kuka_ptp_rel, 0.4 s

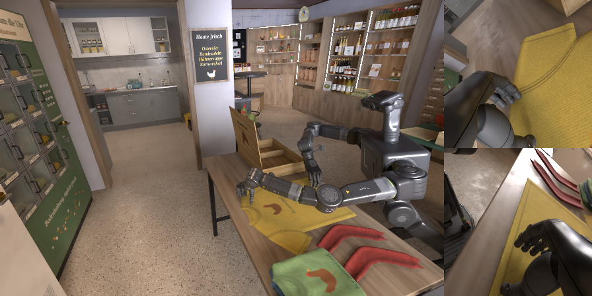R joints 96 42 -88 118 111 -62 -45, 353 -49 823, -1 0 -100, -42 91 0, 58, tips 15 11 125, 21 83 125, 4 84 125, -12 84 122, -28 86 109. L joints 88 20 -57 40 86 -71 -44, 713 162 822, -1 0 -100, -55 83 0, 58, tips 15 -10 124, 21 -83 125, 4 -84 125, -12 -84 122, -27 -83 111. Torso joints 171. Base. Camera 596 1067 1543, 24 -88 -42, -97 -24 -6

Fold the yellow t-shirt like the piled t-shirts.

R: PTP_REL {A1 -0.55, A2 0.06, A3 -0.25, A4 -0.11, A5 -0.49, A6 0.26, A7 -0.33}
R: GRIP(58.2)
L: PTP_REL {A1 -0.48, A2 -0.15, A3 0.09, A4 -0.33, A5 -0.10, A6 0.44, A7 -0.44}
